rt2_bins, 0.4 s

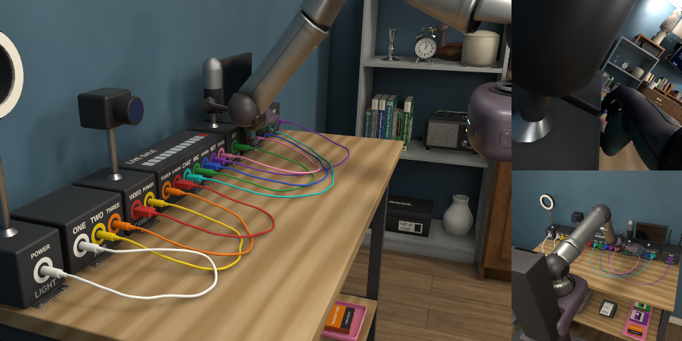R 654 -246 832, 18 -46 -87, -2 -88 47, 0, tips 14 37 105, 19 54 108, 7 45 63, -10 43 56, -22 42 51. Base. Camera 183 998 1196, 33 -89 -32, -94 -35 0

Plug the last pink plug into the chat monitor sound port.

0 130 130 129 128 128 129 255 128 128 128 128 128 128 128 128 128 128 128 128 128 128 128 128 128 128
